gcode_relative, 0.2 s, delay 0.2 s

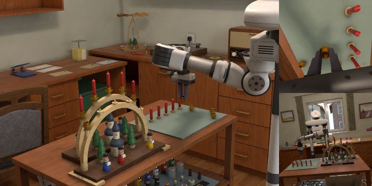R 660 -267 122, 0 0 -100, 98 -18 0, 20. Base. Camera -143 1484 706, 50 -82 -28, -86 -51 -3

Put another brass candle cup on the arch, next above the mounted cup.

G91 G1 X3.6 Y42.6 Z21.6 A0.0 B0.0 C0.0 S0.0
